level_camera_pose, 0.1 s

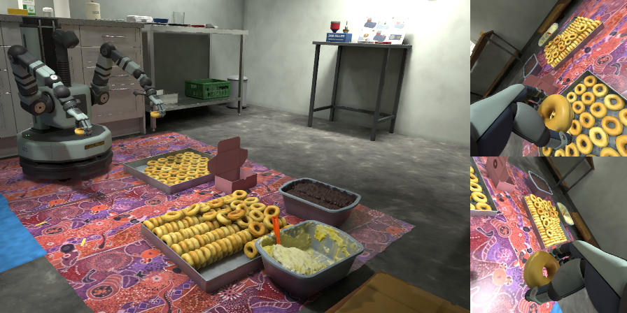R -700 457 1668, 0 100 0, 91 0 -42, 61, tips 13 2 105, 18 76 106, 3 76 105, -10 72 102. L -446 457 2116, 0 100 0, -82 0 58, 60, tips 12 -3 104, 18 -76 105, 3 -76 105, -11 -70 102. Base. Camera 834, 1 31 95, 100 -4 0
R325614667500600500591500458061t500500500i500500500m500500500r500500500 L389614779500600500418500558060t500500500i500500500m500500500r500500500 B500500500

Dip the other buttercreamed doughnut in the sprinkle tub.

R325614667500600500591500458057t500502500i500499500m500499500r500501500 L389614779500600500418500558057t500498500i500502500m500501500 B478534475
